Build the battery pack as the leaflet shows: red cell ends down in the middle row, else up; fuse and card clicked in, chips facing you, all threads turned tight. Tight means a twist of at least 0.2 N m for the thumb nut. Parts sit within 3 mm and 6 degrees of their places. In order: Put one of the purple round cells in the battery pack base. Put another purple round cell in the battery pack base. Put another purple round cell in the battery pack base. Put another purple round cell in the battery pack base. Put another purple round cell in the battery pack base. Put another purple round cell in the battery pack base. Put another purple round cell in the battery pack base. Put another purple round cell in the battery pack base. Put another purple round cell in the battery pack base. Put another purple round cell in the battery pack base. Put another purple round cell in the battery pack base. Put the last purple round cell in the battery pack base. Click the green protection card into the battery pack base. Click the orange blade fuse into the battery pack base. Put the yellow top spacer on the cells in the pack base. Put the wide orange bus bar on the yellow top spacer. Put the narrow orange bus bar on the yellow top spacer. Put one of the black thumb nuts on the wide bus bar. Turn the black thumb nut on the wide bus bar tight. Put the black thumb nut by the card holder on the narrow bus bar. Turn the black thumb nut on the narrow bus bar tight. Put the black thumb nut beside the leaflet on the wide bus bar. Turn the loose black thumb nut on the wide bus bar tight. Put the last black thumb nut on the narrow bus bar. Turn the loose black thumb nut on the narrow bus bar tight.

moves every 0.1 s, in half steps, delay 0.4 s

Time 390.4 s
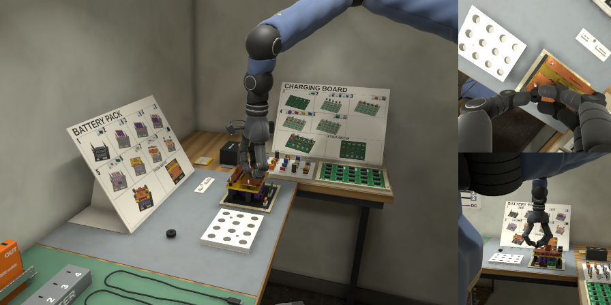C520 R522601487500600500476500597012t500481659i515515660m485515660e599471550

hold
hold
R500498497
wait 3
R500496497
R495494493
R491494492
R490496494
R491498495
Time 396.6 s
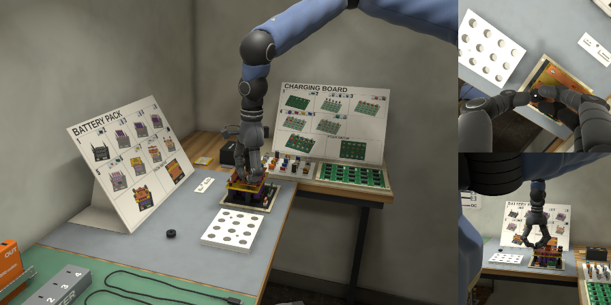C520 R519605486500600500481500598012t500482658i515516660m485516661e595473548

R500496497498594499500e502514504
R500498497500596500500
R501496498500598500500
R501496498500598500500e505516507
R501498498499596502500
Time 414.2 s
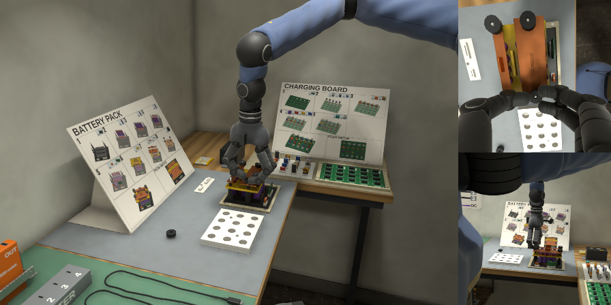C520 R519605487501600503579501439012t500481658i515515660m485517660e594481550

R500498497502598504500
R500498497502598504500e505514507
R500498497500600503500
R500498497500598503500
R500498497500598503500e505518507
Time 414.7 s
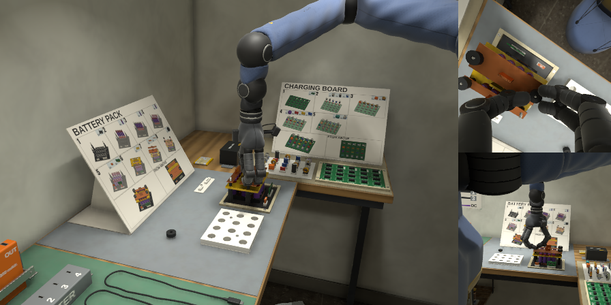C520 R519605487501600503502503400012t500481658i515515660m485517660e595485551

R500498497501598506500
R500498497502596504500e503514505
R500498497500598503500e503508503
R500498497500598503500
R500498497500596503500e505508504
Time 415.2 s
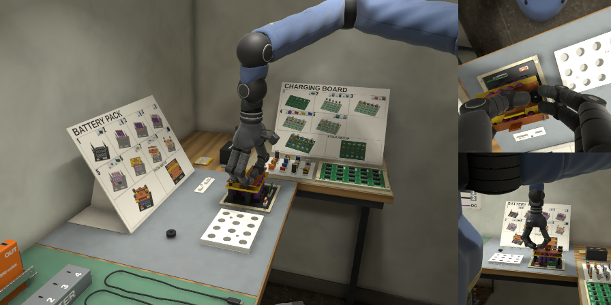C520 R519606487501600503422503438012t500481658i515515660m485517660e595488552

R500498497500586503500e500476497
R500498497500572503500e498462493
R501498498500542503500
hold
Rt500504499i500497499m500496498
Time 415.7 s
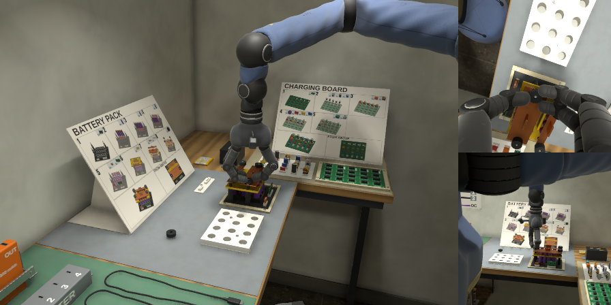C520 R519606486501600503401501513012t500481658i515515660m485517660e595490552

Rm500495498
Rt500503499m500496498
R501498498501492498500t500501499i500499499m500499499
R501498498501480498500t500499500i500501500m500501500
R501498498500462500500t500498500i500502500m500503500
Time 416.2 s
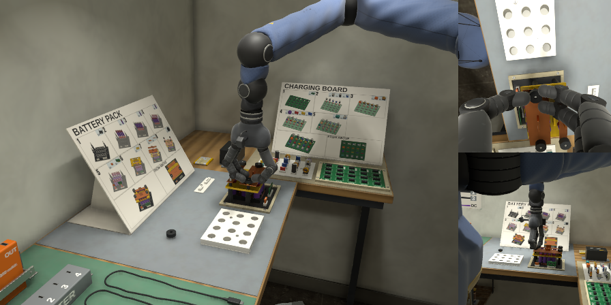C520 R519606486501600503411500546012t500481658i515515660m485517661e595485551

R501496498500446500500t500497500i500503500e504492501
R503494500501426498500
R501492498500410497500t500499500i500503500
R501494498500404497500e500490497
R500496500500402497500t500500501i500502500
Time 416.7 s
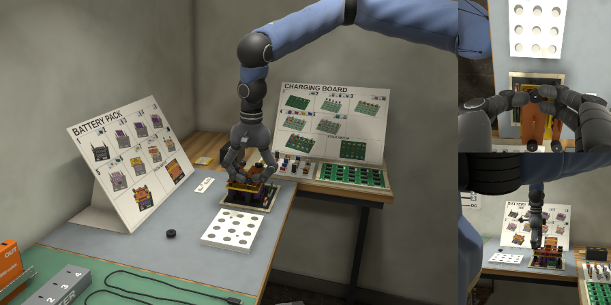C520 R519606487501600503402500522016t500479658i515517660m485519661e595484551

R498496499501402496500
R501498498501402496500e495492496
R500496497500404497500
R500496497500404497500e498486496
R500496497500404497500
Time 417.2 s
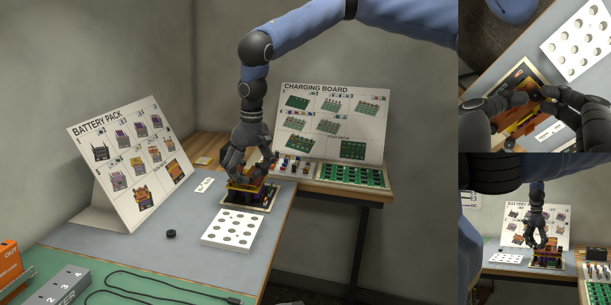C520 R519605487501600503421503439019t500478659i515520660m485520661e594481550

R500496497500402497500e497488495
R498498499500402497500
R498496499500402497500e495488493
R500498497500402497500
R501496496501402498500e496484492
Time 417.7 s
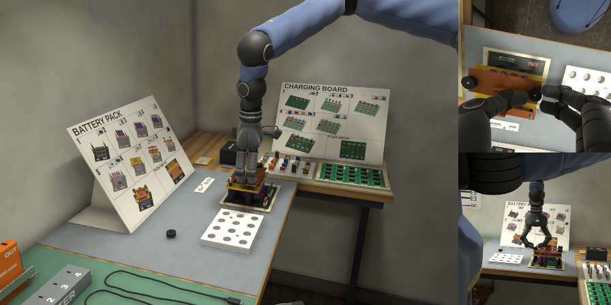C520 R519605487501600503498503400019t500478659i515520660m485520661e593476548

R501498496503404497500
R500496497501402496500
R501496496498402496500e497488495
R503498497500402497500
R501496496500402497500
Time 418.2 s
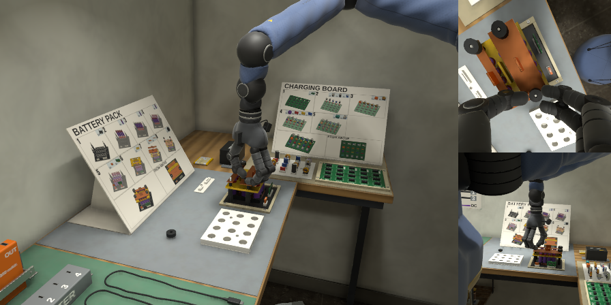C520 R518605487501600504578502437019t500478659i515520660m485520661e592472546

R501498496500404497500e496484492
R501498496500402497500
R501496496501402496500
R503496497501402496500e495486493
R503496497500402497500
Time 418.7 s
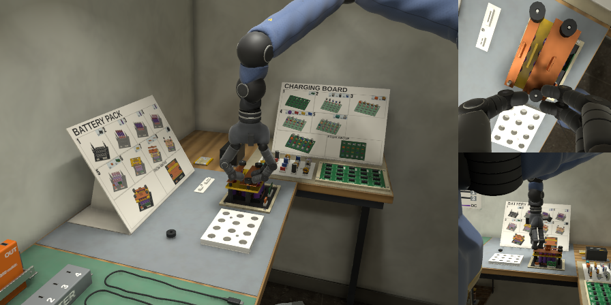C520 R518605487501600504597498522019t500478659i515520660m485520661e591467544

R504498495500402497500e498486493
R504498495500402497500
R503496497501404496500e495484491
R503498497499404494500
R503498497499406494500
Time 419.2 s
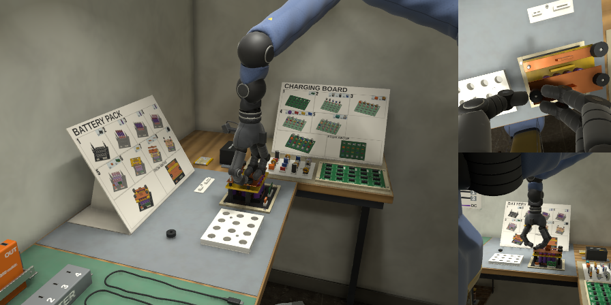C520 R518605486501600504542496591019t500478659i515520660m485520661e589463542

R503500500500416497500e509530518
R501498498498434499500e516556531
R504500501500464497500
hold
hold
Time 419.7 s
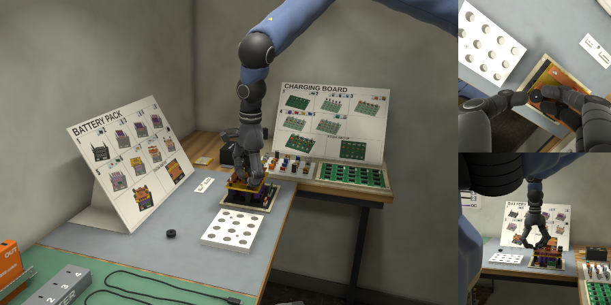C520 R519605486501600504458497591019t500478659i515520660m485520661e589461541

hold
R501496498502508501500t500506500i500495500m500494499
R501498498500518503500
R501498498500536503500i500495500
R500498497500556503500t500499500i500495500m500500499
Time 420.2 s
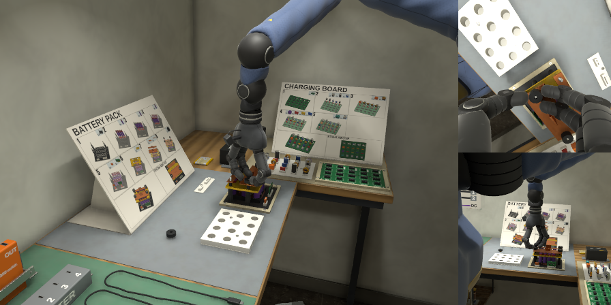C520 R519605486502600504444497583019t500478659i515520660m485520661e590465543

R500498497500576503500t500500499i500499499m500499499
R500498497500590503500t500502498i500498498m500497498
R500498497500596503500t500505497i500498498m500495498e504518508
R500498497502598504500i500497498
R500498497502598504500m500494498
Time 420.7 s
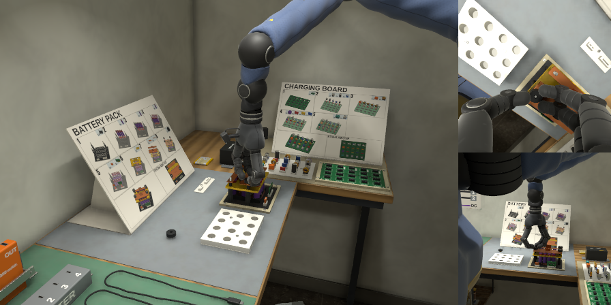C520 R519605486501600504482496598013t500481659i515515661m485517660e591468544

R500498497501598506500e505522509
R501498498501596506500
R501498498501598506500
R501498498502598504500e502518507
R500498497502598504500
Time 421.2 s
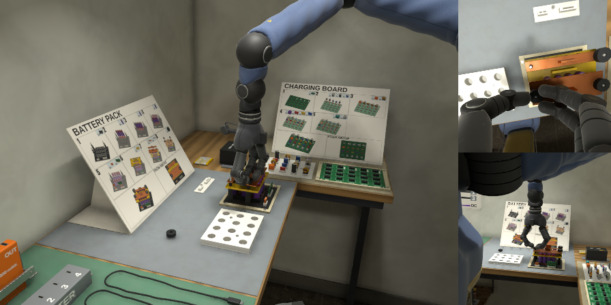C520 R518606486501600504566496575012t500482658i515515660m485517660e591473546

R500498497502598504500
R501498498499598504500e506520508
R501498498501598506500
R501498498502598504500
R500498497502598504500e502514504
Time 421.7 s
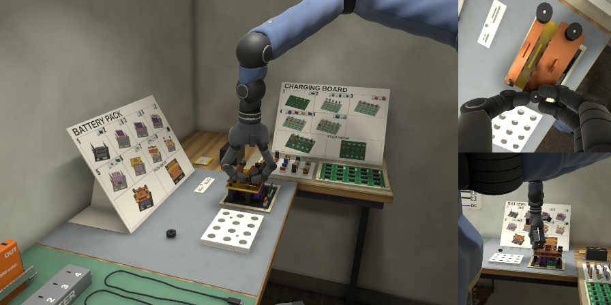C520 R518606487501600504600499495012t500482658i515515660m485517660e592477548

R500498497502598504500
R501498498502598504500
R501498498499598504500e505520507
R501498498499596504500
R501498498502596504500e503516505
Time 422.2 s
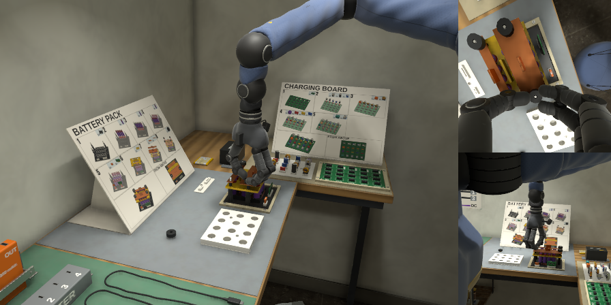C520 R519606487501600504557503418012t500482658i515515660m485517660e593481549

R501498498502598504500
R500498497502598504500e502514504
R501498498502598504500
R500498497502598504500e502514504
R500498497499598504500
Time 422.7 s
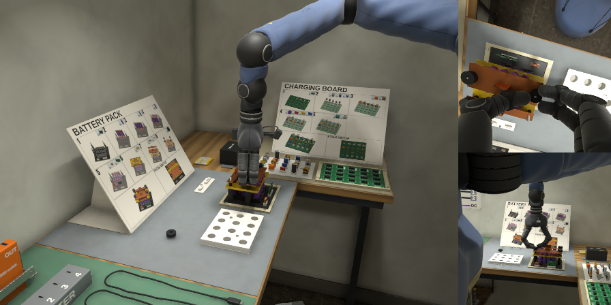C520 R519606487501600504471504404012t500481659i515515660m485516660e594485551

R501498498499598504500e505514504
R501498498502598504500
R500498497502596504500e502508501
R500498497501594506500e503500500
R500498497500584503500e497474495
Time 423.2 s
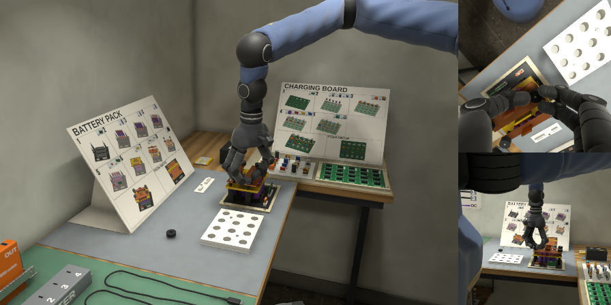C520 R519606487501600504407503464012t500481658i515515659m485516661e595488552

R500498497500568503500e492454488
R500498497500536503500
hold
R501498498
R501498498500500500500
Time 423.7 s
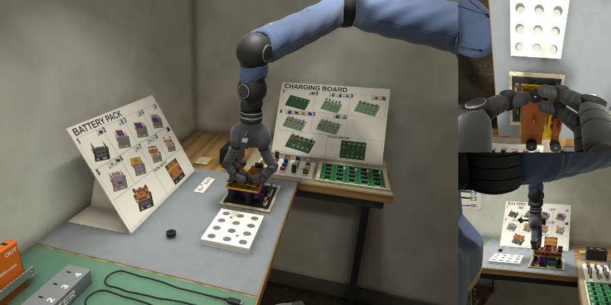C520 R519606486502600504409500541012t500481658i515515659m485516661e593483550

R501498498501498498500t500503499i500498499m500497498
R501498498501490498500t500501500i500499500m500499500e498496499
R501498498500480500500t500499500i500501500m500501500
R501496498500462500500t500497500i500503500m500503500
R501496498501442498500m500504500e501492498
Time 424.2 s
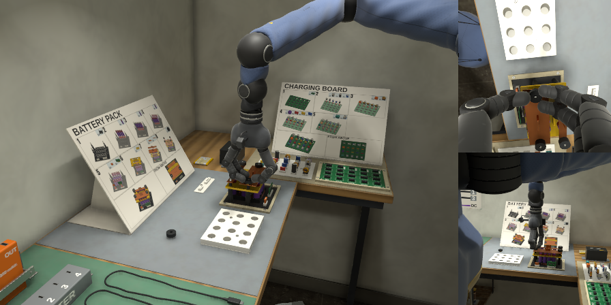C520 R519606486501600504411499546012t500481658i515515660m485516661e594482550

R501494498500422497500i500503500m500504500
R501494498501408496500i500502500m500502499e500488497
R501494498501406496500
R500496497499404494500i500501500e497490497
R501498498498406496500
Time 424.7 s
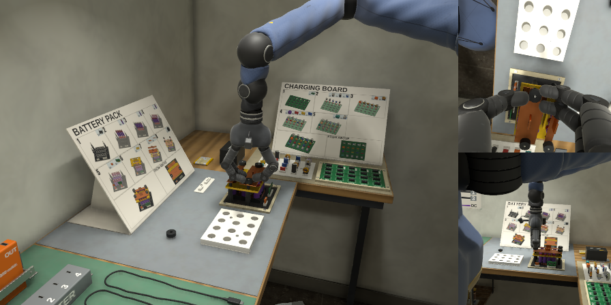C520 R519606487501600504400501504018t500479658i515518660m485520661e593479549

R501496498500404497500e501484496
R501496498500404497500
R498496499501404496500
R498498499501404496500e495490496
R498498499500404497500
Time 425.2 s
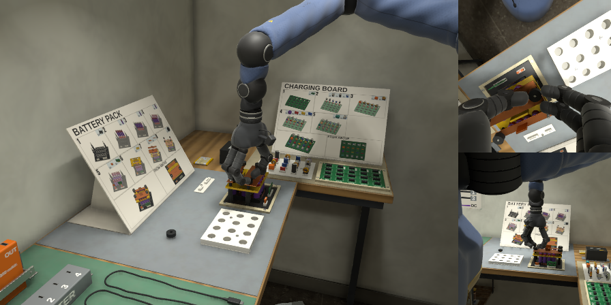C520 R519605487501600504434504425020t500478658i515520660m485520660e593476548

R500496497500404497500e498484493
R500498497501406496500
R501498496501406496500
R501498496498410496500
R500498497498418496500e504518508
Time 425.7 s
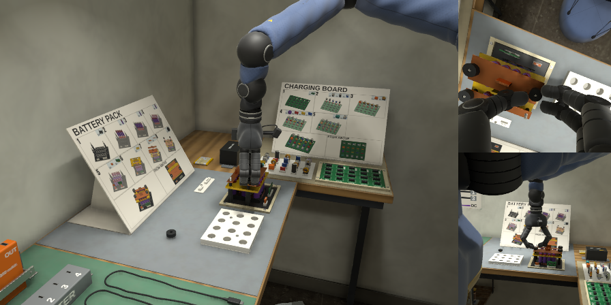C520 R518605487501600504517504402020t500478658i515520660m485520660e592471546

R500498497500440497500
R501498498501470498500
hold
hold
R503498497499508502500t500503500i500497500m500497500
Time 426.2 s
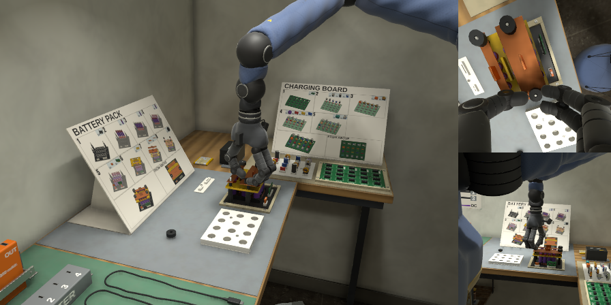C520 R518605487501600504580501440020t500478658i515520660m485520660e591472546

R501498498500518503500t500505500i500495500m500495500
R501498498502538501500
R500498497502554501500t500504500i500501500m500495500
R500498497500568503500t500500499i500499499m500499499
R501498498499578504500t500502498i500497498m500497498e506518508
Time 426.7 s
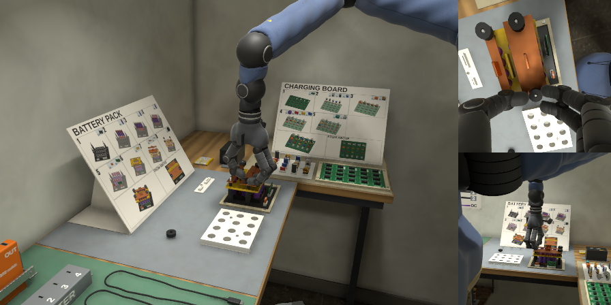C520 R518606487501600504579502438015t500481658i515518660m485518660e592472546

R503498497502582504500t500504497i500495498m500496497
R501498498502582504500
R501498498500584503500t500505498m500495498e505516507
R501498498500582503500
R503498497500582503500i500495498
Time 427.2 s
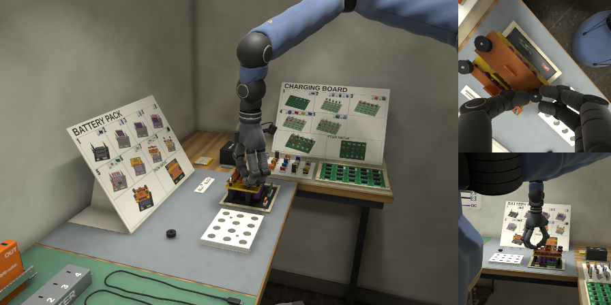C520 R519606487501600504527504404014t500481658i515517660m485517660e592475548

R503498497501584506500e506518508
R503498497502582504500
R501498496500582503500e502512504
R501498496500582503500
R503498497500582503500
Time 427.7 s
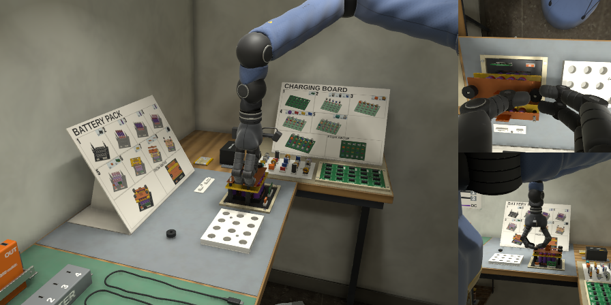C520 R519606487501600504452504412014t500481659i515517660m485517660e593479549

R500498497501584506500e506512505
R498498499501584506500e501492498
R498496499500582503500e498482496
R498496499500582503500i500501500e498494499
R500496500500578503500
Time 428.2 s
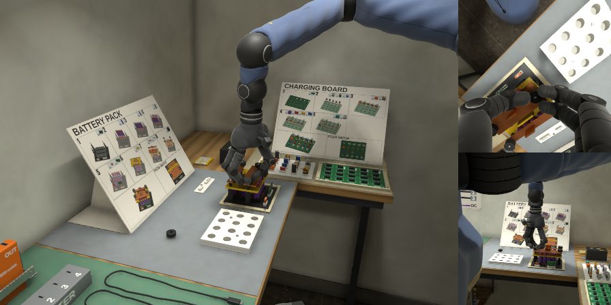C520 R519606486501600504405503470012t500482658i515513659m485518661e593482550

R499496502500568503500m500492496e506508505
R500498500500544503500
R501498498
hold
hold
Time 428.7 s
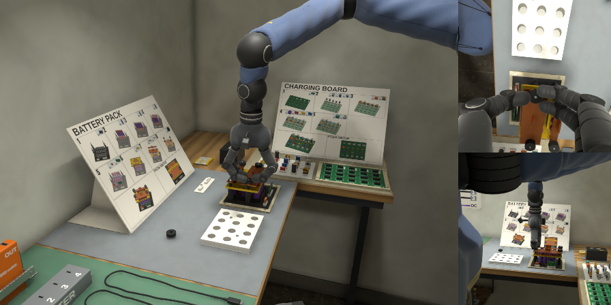C520 R519606486502600504406500534012t500481659i515513659m485518661e593480549

R503498500500492500500t500503498m500496498
R503498500500482500500t500501500i500500499m500499500
R502496501501464498500t500498500i500502500m500502500
R502496501500444497500t500497500i500503500m500503500e501492498
R502494501500424497500t500497500m500504500
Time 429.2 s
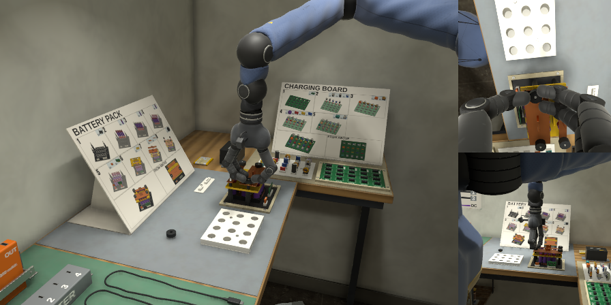C520 R519606486501600504410499544012t500481659i515513658m485518661e593480549

R500492500500408497500
R500494500498402496500i500502501m500504501e501488498
R499494502498400496500i500502501m500504501
R497494500500400497500i500503501m500505501e498488496
R496496499500398497500
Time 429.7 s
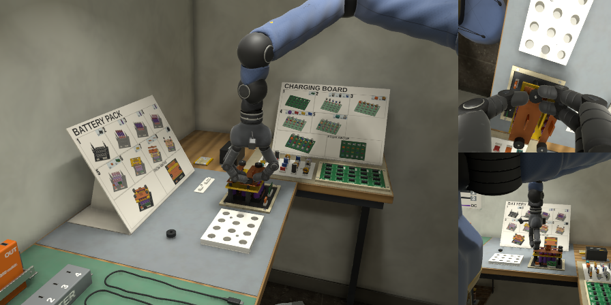C520 R519606487501600504400501499016t500478659i515515658m485519661e593479549

R498498499501402496500i500502500m500501500e495486493
R501500498501412496500i500502500m500498499
R500496497500430497500i500502501m500497499
R500496497498462499500
R501496498500488500500
